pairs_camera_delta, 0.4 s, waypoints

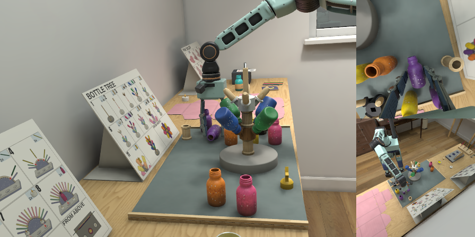R 129 42 1306, 8 97 25, -95 0 32, 54. Base. Camera 458, -8 -96 -28

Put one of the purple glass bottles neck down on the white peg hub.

position x=+0 y=-1 z=+4 rotation rx=-20.4 ry=-0.4 rz=+7.2
